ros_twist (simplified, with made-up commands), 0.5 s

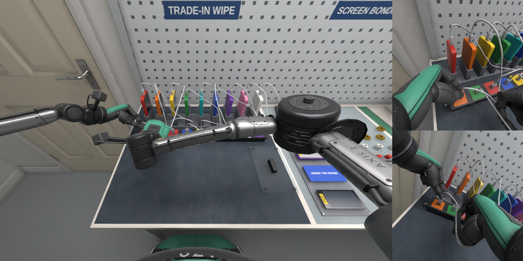R 441 157 80, 25 20 -95, 97 -10 24, 0, tips 18 39 107, 19 52 108, 6 44 64, -10 42 57, -22 41 52. L 521 222 78, -3 -61 -79, -100 0 4, 0, tips 15 -38 125, 16 -52 126, 6 -44 67, -10 -41 59, -22 -41 54. Base. Head 0 43. Camera 118 0 489, 67 0 -74, 0 -100 0

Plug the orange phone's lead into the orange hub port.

right_twist: {linear: {x: -0.011, y: 0.017, z: 0.000}, angular: {x: 0.00, y: 0.00, z: -0.21}}
right_gripper: {position: 0.000}
right_thumb: {thumb_x: 0.000, thumb_y: 0.000, thumb_z: 0.000}
right_index: {index_x: 0.002, index_y: -0.001, index_z: -0.002}
right_middle: {middle_x: 0.000, middle_y: 0.000, middle_z: 0.000}
right_ring: {ring_x: 0.000, ring_y: 0.000, ring_z: 0.000}
right_little: {little_x: 0.000, little_y: 0.000, little_z: 0.000}
left_twist: {linear: {x: 0.000, y: 0.000, z: 0.000}, angular: {x: 0.00, y: 0.00, z: 0.00}}
left_gripper: {position: 0.000}
left_thumb: {thumb_x: 0.000, thumb_y: 0.000, thumb_z: 0.000}
left_index: {index_x: 0.000, index_y: 0.000, index_z: 0.000}
left_middle: {middle_x: 0.000, middle_y: 0.000, middle_z: 0.000}
left_ring: {ring_x: 0.000, ring_y: 0.000, ring_z: 0.000}
left_little: {little_x: 0.000, little_y: 0.000, little_z: 0.000}
cmd_vel: {linear: {x: 0.000, y: 0.000}, angular: {z: 0.000}}
head: {pan: 0.00, tilt: 0.00}
